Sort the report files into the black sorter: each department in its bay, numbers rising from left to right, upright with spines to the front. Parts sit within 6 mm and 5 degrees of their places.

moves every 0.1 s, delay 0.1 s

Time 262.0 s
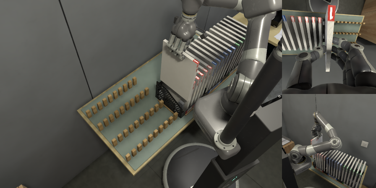C555 R543693443493600494426491433010t500482676i530515678m500515678r470515678e634662474

R502534501e505524505
R501525500
R500515500
R500507500
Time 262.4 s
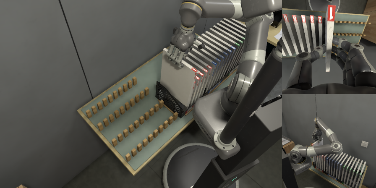C555 R544707444494600494426491433010t500482676i530515678m500515677r470515678e637672476

hold
hold
hold
R499503500
R497507501500499500500
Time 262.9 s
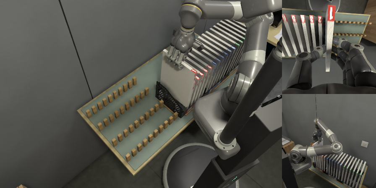C555 R544709444494600494426491433010t500482676i530515678m500515677r470515678e637673476

R496509503
R495509504
R497510503
R498509501e498510503
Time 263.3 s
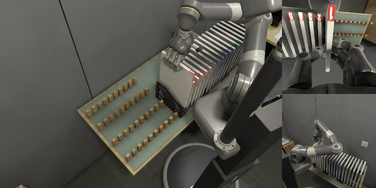C555 R542713445494600494427492432010t500482676i530515678m500515677r470515678e636675477

Re498506502
R500501500
hold
hold
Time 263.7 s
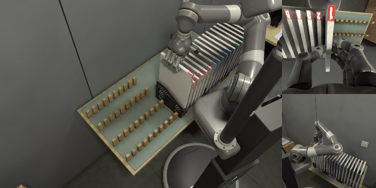C555 R542716446494600494427491432010t500482676i530515678m500515677r470515678e636677478

R499506500
R499516500501500501500
R499525500
R500530499e502519501
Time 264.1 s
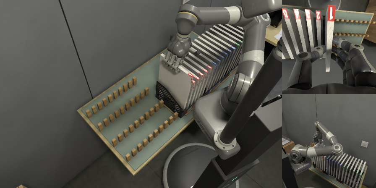C555 R541719446493600495427492432010t500482676i530515678m500515678r470515678e636679478

R498532497501500499500e495519503
R496530496501500498500e493514504
R496522496e494510503
R498514498500500499500
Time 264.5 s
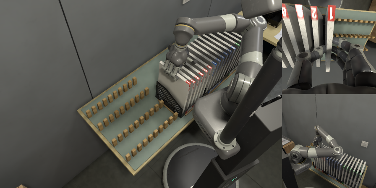C555 R540733445495600496427493432010t500482676i530515678m500515678r470515678e635687479

R500507499
R499505499
hold
hold
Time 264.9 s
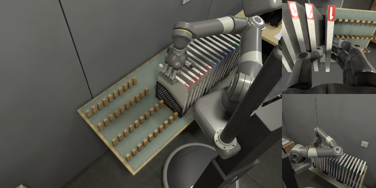C555 R540737445496600496427494432010t500482675i530515678m500515677r470515678e634688479

R499503499t500511496i500494498m500494498r500494498
Rt500499500i500499500m500499500r500499500
Rt500498500i500502500m500502500r500502500
Rt500498500i500503500m500503500r500503500
R500503500t500497500i500504500m500504500r500504500
